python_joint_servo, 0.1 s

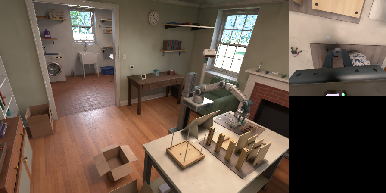R joints -1 51 -15 59 12 72 63, 715 -71 177, 0 -1 -100, -97 -26 1, 24. Torso joints 495. Base. Camera 1416 -1686 1062, -79 46 -42, 48 88 5
arm.servo_j([-0.021, 0.892, -0.263, 1.023, 0.201, 1.252, 1.099])
arm.gripper.move(0.024)
torso.move(0.495)
base.move(0.000, 0.000, 0.000)

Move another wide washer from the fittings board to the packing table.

arm.servo_j([-0.021, 0.943, -0.254, 1.080, 0.211, 1.142, 1.090])
arm.gripper.move(0.018)
